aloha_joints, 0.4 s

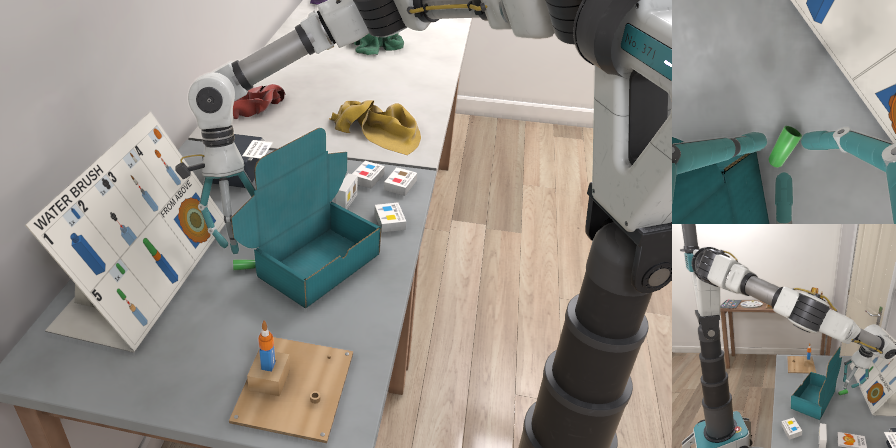R joints 64 61 -90 58 -71 67 -94, 537 -436 60, -2 29 -96, -13 -95 -28, 35, tips 0 -24 200, 21 12 199, -20 12 199. Torso joints 469. Base. Camera 601 629 893, -20 -78 -60, -97 25 0
[1.109, 1.069, -1.568, 1.013, -1.237, 1.165, -1.635, 0.20, 0.000, -0.024, 0.200, 0.021, 0.012, 0.199, -0.020, 0.012, 0.199, 0.469, 0.000, 0.000, 0.000]

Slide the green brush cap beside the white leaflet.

[1.072, 1.082, -1.563, 1.022, -1.220, 1.138, -1.662, 0.20, 0.000, -0.024, 0.200, 0.021, 0.012, 0.199, -0.021, 0.012, 0.199, 0.469, 0.000, 0.000, 0.000]
